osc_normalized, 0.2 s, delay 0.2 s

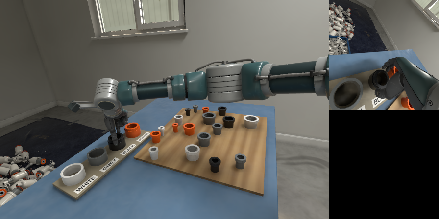R 712 -411 56, 1 -1 -100, 43 -90 1, 64, tips 16 7 124, 24 86 125, 6 86 125, -10 42 59, -22 41 53. Base. Camera 376 124 406, 23 -89 -40, -97 -22 -9

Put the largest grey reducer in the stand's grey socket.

[-0.024, -0.020, 0.134, 0.000, 0.000, 0.000, -0.35, 0.000, 0.000, 0.000, 0.000, 0.000, 0.000, 0.000, 0.000, 0.000, 0.001, -0.002, 0.006, 0.000, 0.000, 0.000, 0.000, 0.000, 0.000]
